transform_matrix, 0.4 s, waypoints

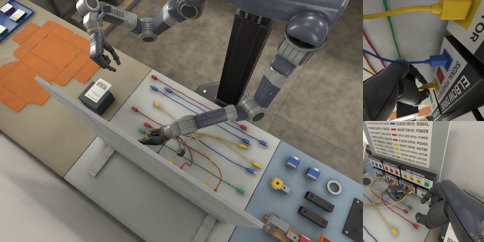R 414 -367 273, -1 61 -79, 96 23 17, 12, tips 15 27 124, 15 66 126, 6 43 74, -10 41 66, -21 40 59. L 585 -154 72, 62 -78 -5, 8 0 100, 1, tips 13 -35 123, 16 -58 125, 7 -45 63, -11 -43 56, -22 -42 51. Base. Camera 739 180 1056, -31 -23 -92, -54 84 -3
right matrix: -0.285 0.958 -0.013 0.414 0.755 0.233 0.613 -0.367 0.590 0.165 -0.790 0.273; gripper: 0.012; thumb: 0.015 0.027 0.124; index: 0.015 0.066 0.126; middle: 0.006 0.043 0.074; ring: -0.010 0.041 0.066; little: -0.021 0.040 0.059
left matrix: 0.779 0.082 0.622 0.585 0.623 0.005 -0.782 -0.154 -0.067 0.997 -0.048 0.072; gripper: 0.001; thumb: 0.013 -0.035 0.123; index: 0.016 -0.058 0.125; middle: 0.007 -0.045 0.063; ring: -0.011 -0.043 0.056; little: -0.022 -0.042 0.051
base: 0.000 0.000 0.000

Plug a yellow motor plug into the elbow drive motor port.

right matrix: -0.285 0.958 -0.013 0.415 0.755 0.233 0.613 -0.367 0.591 0.165 -0.790 0.273; gripper: 0.013; index: 0.015 0.067 0.125; ring: -0.010 0.040 0.065; little: -0.022 0.040 0.059
left matrix: 0.780 0.074 0.622 0.596 0.623 0.007 -0.782 -0.154 -0.062 0.997 -0.041 0.078; gripper: 0.000; thumb: 0.019 -0.066 0.108; index: 0.023 -0.025 0.107; middle: 0.007 -0.045 0.064; ring: -0.010 -0.043 0.056
